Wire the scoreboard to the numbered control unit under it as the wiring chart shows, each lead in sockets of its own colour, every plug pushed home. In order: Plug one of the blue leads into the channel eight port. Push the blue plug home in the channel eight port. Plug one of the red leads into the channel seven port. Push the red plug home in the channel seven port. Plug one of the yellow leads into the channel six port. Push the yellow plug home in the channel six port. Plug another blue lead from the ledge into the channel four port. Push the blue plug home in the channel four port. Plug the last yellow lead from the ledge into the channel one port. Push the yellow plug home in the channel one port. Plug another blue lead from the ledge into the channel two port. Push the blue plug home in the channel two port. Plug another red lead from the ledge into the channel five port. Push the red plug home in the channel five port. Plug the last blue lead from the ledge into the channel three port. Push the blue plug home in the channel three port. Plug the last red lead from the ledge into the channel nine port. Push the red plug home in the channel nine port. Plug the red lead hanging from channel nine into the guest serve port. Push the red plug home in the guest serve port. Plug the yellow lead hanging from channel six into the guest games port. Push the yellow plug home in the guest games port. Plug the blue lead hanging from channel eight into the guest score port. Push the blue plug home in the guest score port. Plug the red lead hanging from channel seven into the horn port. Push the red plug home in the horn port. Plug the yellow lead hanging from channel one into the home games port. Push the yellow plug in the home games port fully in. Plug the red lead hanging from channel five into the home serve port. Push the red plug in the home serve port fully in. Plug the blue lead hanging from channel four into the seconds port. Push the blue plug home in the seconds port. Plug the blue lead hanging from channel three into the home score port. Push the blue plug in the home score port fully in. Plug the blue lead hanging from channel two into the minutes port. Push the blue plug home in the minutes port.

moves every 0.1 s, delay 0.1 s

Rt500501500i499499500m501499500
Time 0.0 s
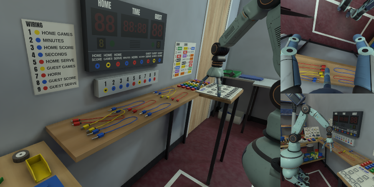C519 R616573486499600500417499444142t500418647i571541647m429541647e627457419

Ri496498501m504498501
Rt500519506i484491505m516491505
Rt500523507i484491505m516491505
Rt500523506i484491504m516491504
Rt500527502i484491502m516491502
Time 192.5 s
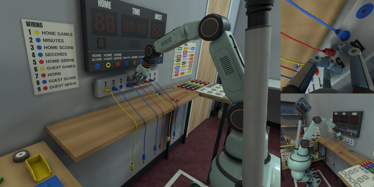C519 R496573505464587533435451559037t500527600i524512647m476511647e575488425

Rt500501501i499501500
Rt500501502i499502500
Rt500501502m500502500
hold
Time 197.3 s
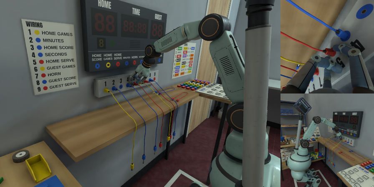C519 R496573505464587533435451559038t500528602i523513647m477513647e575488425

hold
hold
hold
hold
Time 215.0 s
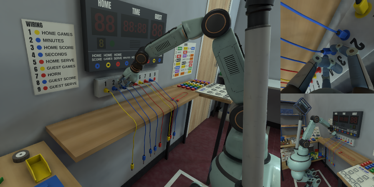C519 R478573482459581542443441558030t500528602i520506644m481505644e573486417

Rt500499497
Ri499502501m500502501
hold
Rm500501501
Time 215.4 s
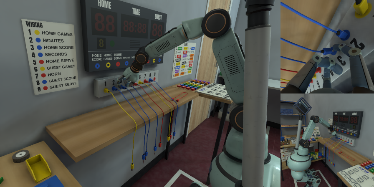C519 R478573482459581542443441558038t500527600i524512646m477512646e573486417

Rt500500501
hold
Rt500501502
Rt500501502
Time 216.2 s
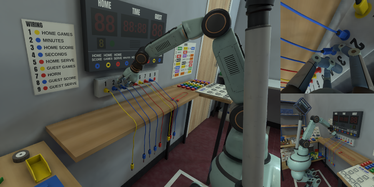C519 R478573482459581542443441558038t500529602i523513646m477513647e573486417

hold
hold
hold
hold
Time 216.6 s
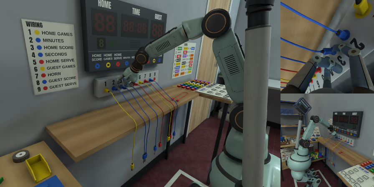C519 R478573482459581542443441558038t500528602i523513646m477513647e573486417

hold
R502500498499499499500
R505501496497499497500
R508501493495498496500
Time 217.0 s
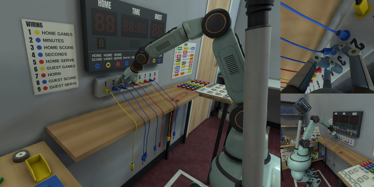C519 R479573482459581542443442558038t500529602i523513646m477513647e573486417

R509501491495496495500
R509501492495496495500
R506500494496498496500
R503500497498499498500
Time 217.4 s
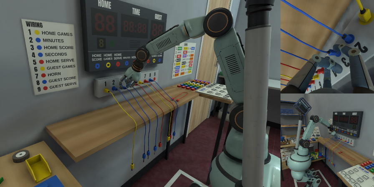C519 R482574478463586534437450559038t500529602i523513646m477513647e575485416

hold
hold
hold
hold
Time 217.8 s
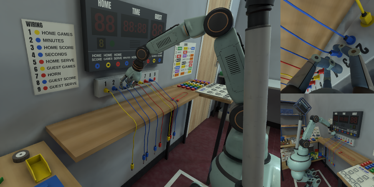C519 R483574477464588532435452559038t500529602i523513646m477513647e575485416

hold
hold
hold
Ri493497501m506496501
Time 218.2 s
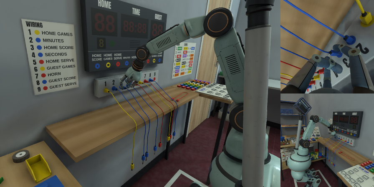C519 R483574477464588532435452559038t500529602i523513646m477513647e575485416

hold
Ri493496501m507496501
Ri493496500m508496500
Ri492495499m509495499
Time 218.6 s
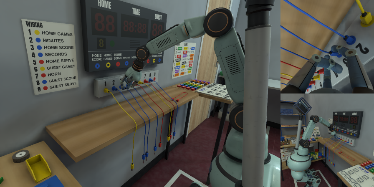C519 R483574477464588532435452559029t500528602i517510648m482510648e575485416

Ri491494498m510495498
Ri492495498m507496498
Rm506496497
Ri492496496m509495495
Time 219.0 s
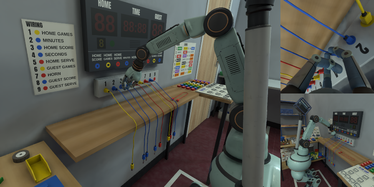C519 R483574477464588532435452559017t500529602i509505647m490505648e575485416

Ri489495494m513494493
Rt500499498i486494492m515494491
Rt500499497i485494491
Ri485495491m516496491
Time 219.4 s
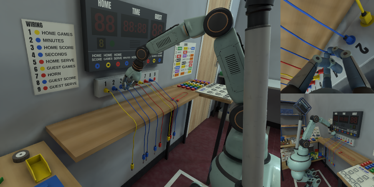C519 R483574477464588532435452559015t500528602i508504647m491504647e575485416

R500500500i484496491
R497500503
R493501507
R491501509
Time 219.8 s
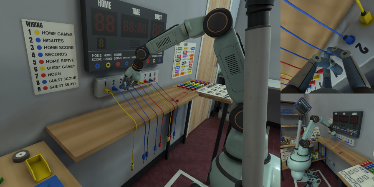C519 R482574478464588532435452559014t500527599i508502646m491502646e574486417

R489500511t500501502i496505500m504505500
R487500512t500501503i495511502m506510501
R486500512i497512504m504511503
R490500509t500499498i498512503m503512503
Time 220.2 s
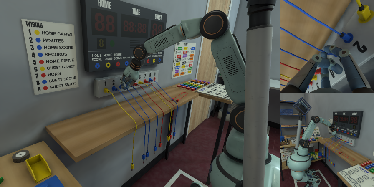C519 R480573481465588532435452559016t500528601i509495644m491495644e571488419

Ri498513503m503512503
R494501506i499513504m501513504
hold
hold
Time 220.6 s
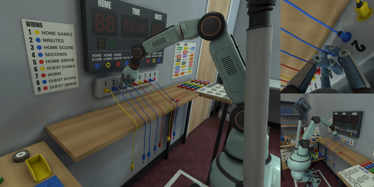C519 R478573482465588532435453559016t500527599i510494645m492494645e570488420

hold
hold
Rt500501502i502505501m497504501
Rt500501503i506504500m493504500
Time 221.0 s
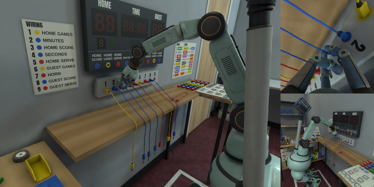C519 R478573482465588532435453559017t500527599i510494645m492494645e570488420

R494502505t500501502
Rt500500498i504508500m496508500
Ri502512500m497510500
Ri501514501m494508500
